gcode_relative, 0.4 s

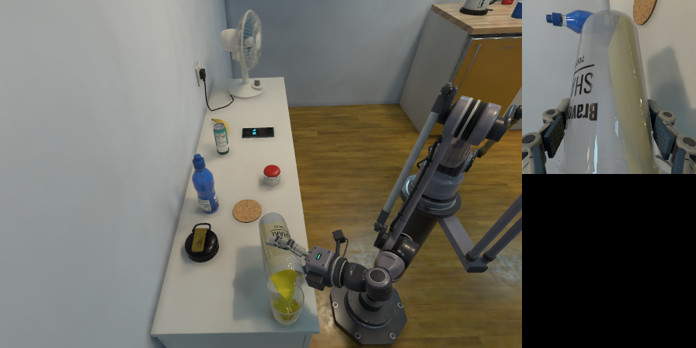R 478 214 940, 82 -50 -29, -28 10 -95, 81. Camera 497 583 1558, 2 -72 -69, -100 1 -4

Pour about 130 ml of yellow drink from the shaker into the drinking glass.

G91 G1 X0.1 Y0.3 Z0.8 A-0.5 B-0.4 C0.0 S71.2
